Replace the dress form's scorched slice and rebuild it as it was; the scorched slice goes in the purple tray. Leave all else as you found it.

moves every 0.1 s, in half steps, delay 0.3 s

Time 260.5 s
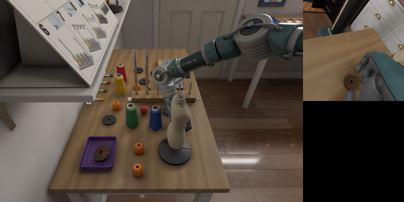C539 R528646388500600500549500413026t516518606i516576608m506544574r490540566l478539559e574553382

hold
hold
R502496496
Re492498496
R502498496
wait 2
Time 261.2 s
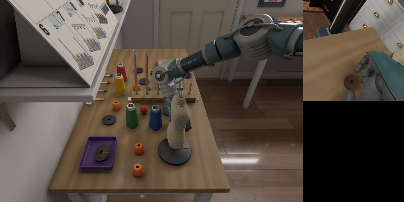C539 R528646388500600500547500412026t516518606i516576608m506544574r490540566l478539559e575553383

hold
R503502498
R503506498
R502508496
R500508497
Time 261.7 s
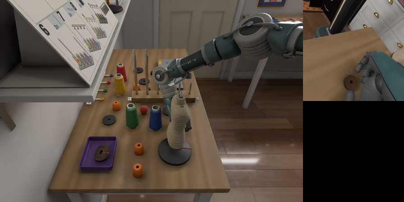C539 R528647388500600500547500412026t516518606i516576608m506544574r490540566l478539559e574553382

R503508498
R503508498
hold
R502498496
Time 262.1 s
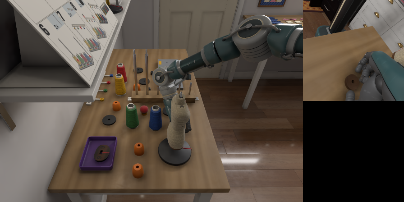C539 R528648388500600500547500412026t516518606i516576608m506544574r490540566l478539559e573554382

hold
hold
R502498499
hold
hold
